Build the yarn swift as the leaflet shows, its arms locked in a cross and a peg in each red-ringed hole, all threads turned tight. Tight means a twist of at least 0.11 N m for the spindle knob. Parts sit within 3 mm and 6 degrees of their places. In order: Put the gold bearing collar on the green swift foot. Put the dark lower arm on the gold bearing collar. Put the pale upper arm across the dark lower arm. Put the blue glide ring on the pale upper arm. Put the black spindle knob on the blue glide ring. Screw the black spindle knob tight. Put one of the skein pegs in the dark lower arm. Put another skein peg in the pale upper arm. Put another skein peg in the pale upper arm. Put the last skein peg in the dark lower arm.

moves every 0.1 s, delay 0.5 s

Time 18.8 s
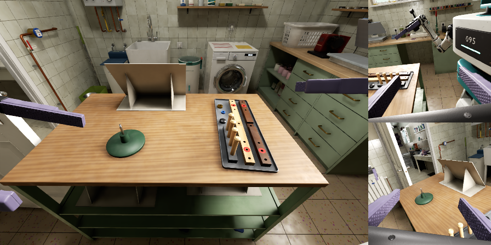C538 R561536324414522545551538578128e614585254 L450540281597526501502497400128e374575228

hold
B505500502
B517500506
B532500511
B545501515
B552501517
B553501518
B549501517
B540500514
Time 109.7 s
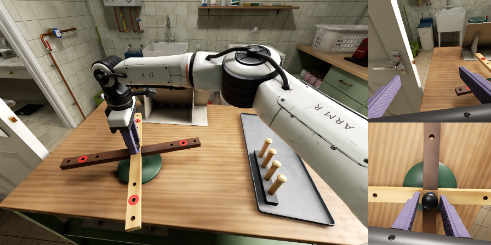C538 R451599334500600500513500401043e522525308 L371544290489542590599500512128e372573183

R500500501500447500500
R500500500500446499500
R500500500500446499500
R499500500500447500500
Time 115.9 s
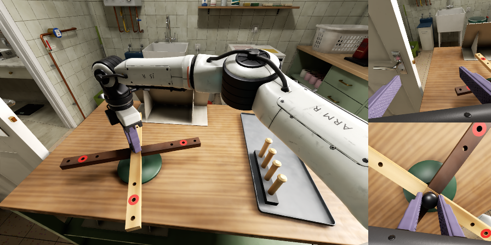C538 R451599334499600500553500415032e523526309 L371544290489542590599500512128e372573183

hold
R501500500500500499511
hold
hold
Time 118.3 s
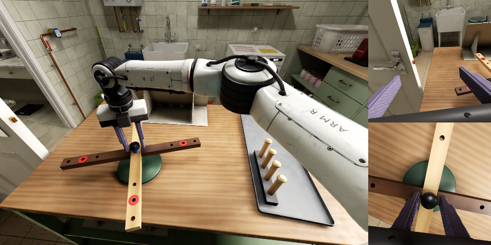C538 R451600334500600500596500527043e522528309 L371544290489542590599500512128e372574182

R499500500500446500500
R500500500500446499500
R500500500500447499500
R500500500500447500500
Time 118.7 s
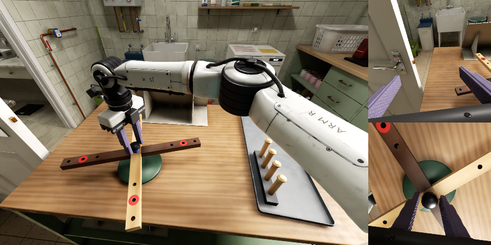C538 R451599334500600500538500593043e522530309 L371544290489542590599500512128e372574182

R500500500499447500500
R500500499499447499500
R500500499500447499500
R501500500500447500500
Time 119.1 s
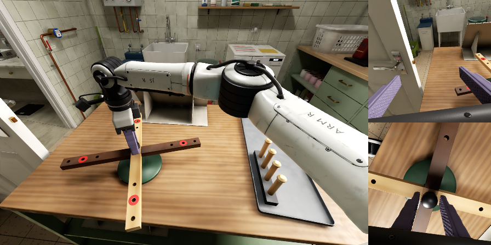C538 R451599334500600500458500591043e522531309 L371544290489542590599500512128e372574182

R501500500500447500500
R500501500500449499500
R500500500500456499500
R500500500500467500500
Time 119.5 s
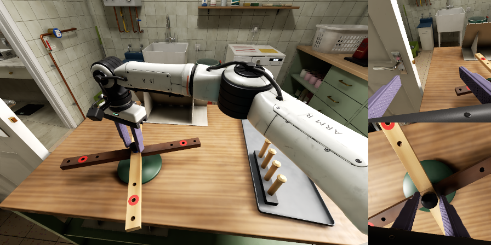C538 R451599333500600500405500532043e522532309 L371544290489542590599500512128e372574182

R500500500500482500500
R500500500500494500500
hold
R500500501500500500460
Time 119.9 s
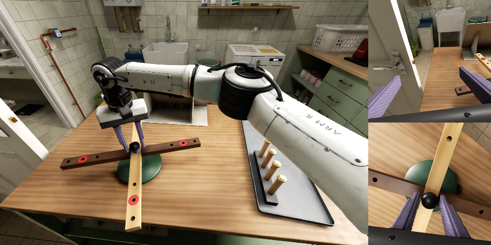C538 R451600333500600500410500456043e523532310 L371544290489542590599500512128e372574182

R500500501500500500460
R500500500500500500460
hold
hold
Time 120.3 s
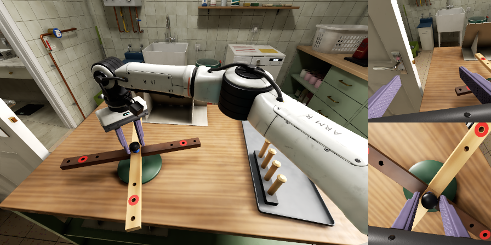C538 R451599333500600500423500436043e523533310 L371544290489542590599500512128e372574182

R500500500500501500463
R500500500500503500500
R500500500500513500500
R500500500500526500500
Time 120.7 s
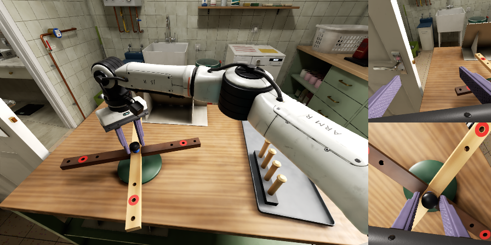C538 R451599333500600500423500436043e523533310 L371544290489542590599500512128e372574182

R500500500500539500500
R500500500500549500500
R500500500500553501500
R500500500500553501500
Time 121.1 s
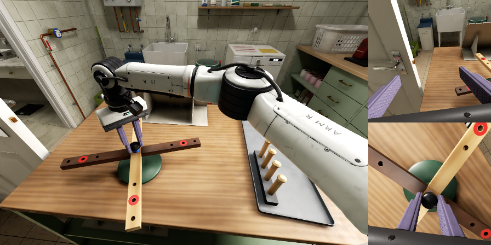C538 R451599333500600500420500440033e523533310 L371544290489542590599500512128e372574182

R500500500500553500500e499496499
R500500500501553501500
R500500500501553501500
R500500500501553501500
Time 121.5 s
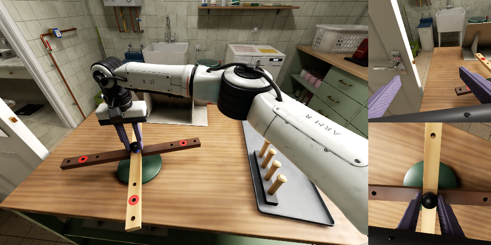C538 R451599333500600500400500499033e522532310 L371544290489542590599500512128e372574182

R500500501501553501500
R500500501501554500500
R500500501501554500500
R500500501501553500500
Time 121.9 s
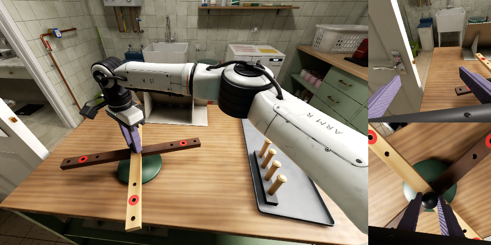C538 R451600333500600500430500572033e522531309 L371544290489542590599500512128e372574182

R500500501501553500500
R500500501502553500500
R501500501502553500500
R501500501501553500500
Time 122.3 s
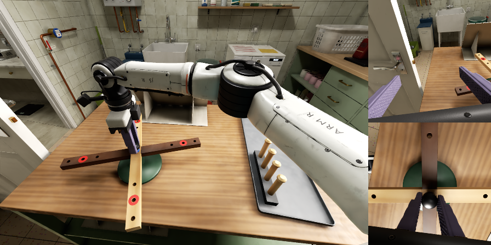C538 R451600334500600499505501600033e522531309 L371544290489542590599500512128e372574183

R501500501501554499500e498494498
R501500500501554499500
R501500500501553500500
R501500500501553500500
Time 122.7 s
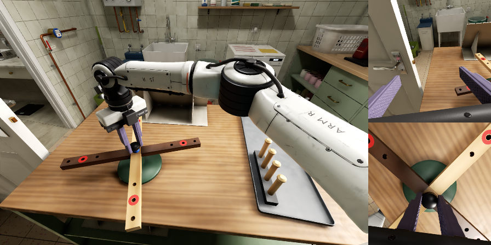C538 R451600334500600499575501566033e522530309 L371544290489542590599500512128e372574182

R501500500500553500500
R501500500500553500500
R501500500500554500500
R501500500500553500500
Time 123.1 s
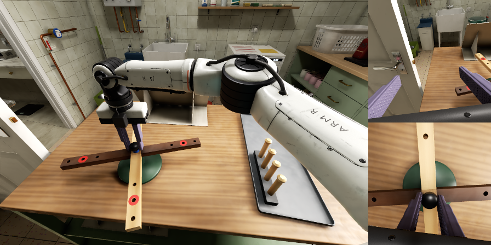C538 R451600334500600500600500490033e522528309 L371544290489542590599500512128e372574182

R500500500500546500500
R500500500500535500500
R499500500500521500500
R500500500
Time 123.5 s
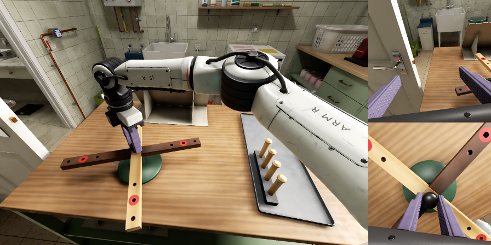C538 R451600334500600500562500422034e522527309 L371544290489542590599500512128e372574182

hold
hold
R500500500500502500512
hold
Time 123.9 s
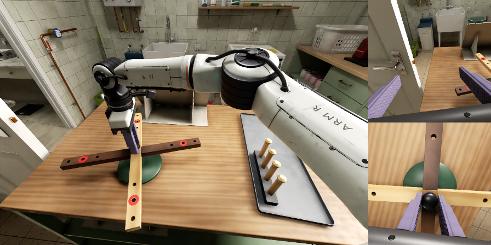C538 R451600334500600500509500400033e522526309 L371544290489542590599500512128e372574182

hold
R500500500500502500500
R500500500500494500500
R500500500500481500500
R500500500500467500500
R500500500500456500500
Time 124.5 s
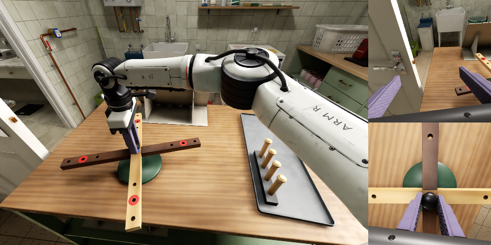C538 R451600334500600500507500400032e522526308 L371544290489542590599500512128e372574182

R500500500500450500500
R500500500500447499500
R499500500500447499500
R499500499500447500500
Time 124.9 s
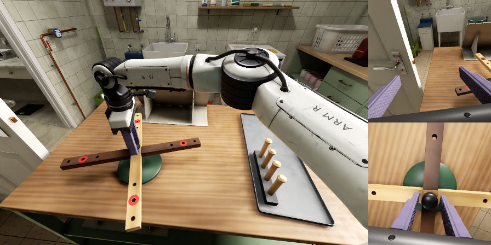C538 R451600334500600500519500402044e522526309 L371544290489542590599500512128e372574182

R500500500500452500500
R500500500500461500500
R500500500500474500500
R500500501500489500500
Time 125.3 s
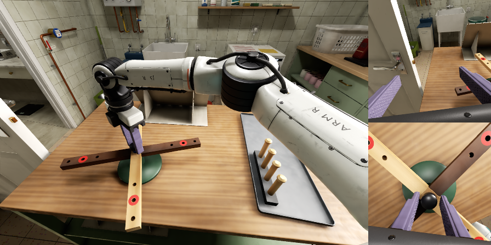C538 R452600334500600500573500431044e522527309 L371544290489542590599500512128e372574182

hold
R500500500
hold
R500493500
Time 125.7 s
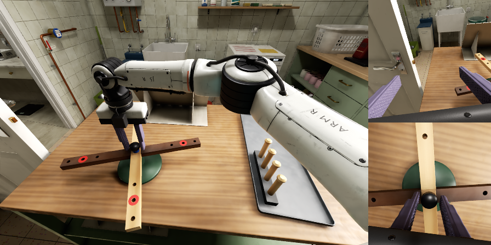C538 R451600333500600500600500506044e522529309 L371544290489542590599500512128e372574182

R500482500
R502474500
R507473500500499500500
R517473502502497500500
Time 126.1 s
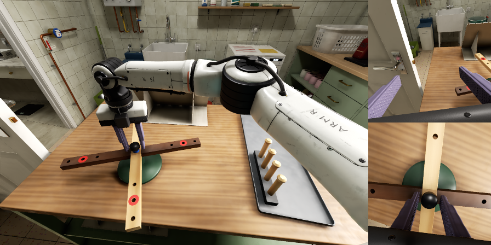C538 R451600334500600500599500516044e523529309 L371544290489542590599500512128e372574182

R530474504505493501500e539478507
R540475505507491503492
R545475505507490503500
R545474505507490502500
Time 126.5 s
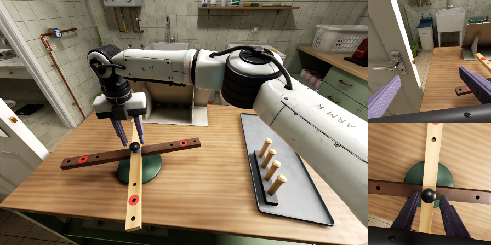C538 R452591334500600501599500516044e523525309 L371544290489542590599500512128e372574183

R545473505507491501500
R546474505507490502500
R547477504508489502500
R549481503508489502500
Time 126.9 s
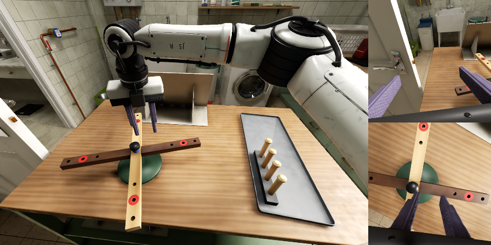C538 R466580335496600509596501527044e539516312 L371544290489542590599500512128e372574183

R550486501506490503500
R551492498505491503500
R551496496506491503500
R550499493506491504500e557519466
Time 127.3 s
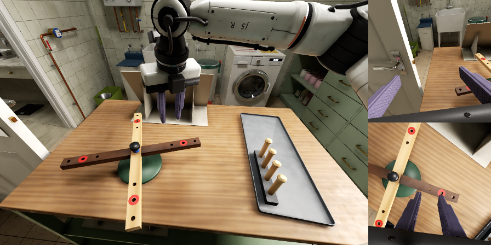C538 R486568338490597520591501541036e564511311 L371544290489542590599500512128e372574183

R549499490505490504500
R549500486505490504500
R548500482505490505500
R546503478505491505500
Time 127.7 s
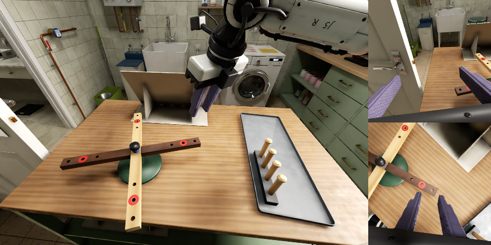C538 R508563337481594529584500555036e590514303 L371544290489542590599500512128e372574182

R544508477505492505500
R541515476504491505500
R537523475504489506500
R534528475504488507500e506540427
